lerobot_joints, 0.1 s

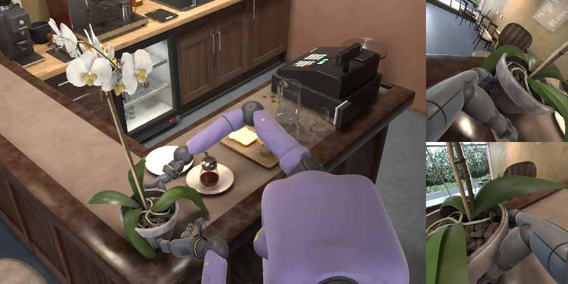R joints -54 121 43 100 132 -17 30, 556 -264 76, 2 73 -68, 100 -7 -4, 83, tips 15 -12 104, 26 97 105, 7 97 105. L joints 73 13 -78 112 22 -68 152, 470 -122 86, 18 -92 -35, -90 -30 31, 83, tips 17 11 104, 26 -92 106, 7 -92 106. Torso joints 429. Camera 335 962 1237, 1 -81 -59, -100 1 -2
{"right_j1.pos": -53.9, "right_j2.pos": 120.8, "right_j3.pos": 42.6, "right_j4.pos": 99.8, "right_j5.pos": 132.4, "right_j6.pos": -16.9, "right_j7.pos": 29.6, "right_grip.pos": 100, "right_thumb_x.pos": 15.3, "right_thumb_y.pos": -11.8, "right_thumb_z.pos": 103.6, "right_index_x.pos": 26.3, "right_index_y.pos": 96.8, "right_index_z.pos": 105.1, "right_middle_x.pos": 7.2, "right_middle_y.pos": 96.7, "right_middle_z.pos": 105.2, "left_j1.pos": 72.9, "left_j2.pos": 13.5, "left_j3.pos": -77.7, "left_j4.pos": 112.2, "left_j5.pos": 22.0, "left_j6.pos": -68.0, "left_j7.pos": 152.3, "left_grip.pos": 100, "left_thumb_x.pos": 16.7, "left_thumb_y.pos": 11.1, "left_thumb_z.pos": 104.1, "left_index_x.pos": 26.3, "left_index_y.pos": -92.4, "left_index_z.pos": 106.2, "left_middle_x.pos": 7.2, "left_middle_y.pos": -92.4, "left_middle_z.pos": 106.2, "t1.pos": 429.1}

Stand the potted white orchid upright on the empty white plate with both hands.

{"right_j1.pos": -55.6, "right_j2.pos": 121.0, "right_j3.pos": 44.0, "right_j4.pos": 100.6, "right_j5.pos": 132.5, "right_j6.pos": -16.2, "right_j7.pos": 28.1, "right_grip.pos": 95, "right_thumb_x.pos": 24.4, "right_thumb_y.pos": 8.2, "right_thumb_z.pos": 107.6, "right_index_x.pos": 26.3, "right_index_y.pos": 57.3, "right_index_z.pos": 106.2, "right_middle_x.pos": 7.2, "right_middle_y.pos": 91.7, "right_middle_z.pos": 106.6, "left_j1.pos": 72.2, "left_j2.pos": 13.4, "left_j3.pos": -78.2, "left_j4.pos": 111.1, "left_j5.pos": 21.2, "left_j6.pos": -63.9, "left_j7.pos": 150.7, "left_grip.pos": 88, "left_thumb_x.pos": 16.7, "left_thumb_y.pos": 10.8, "left_thumb_z.pos": 104.2, "left_index_x.pos": 26.3, "left_index_y.pos": -80.8, "left_index_z.pos": 108.7, "left_middle_x.pos": 7.2, "left_middle_y.pos": -91.8, "left_middle_z.pos": 106.6, "t1.pos": 429.4}
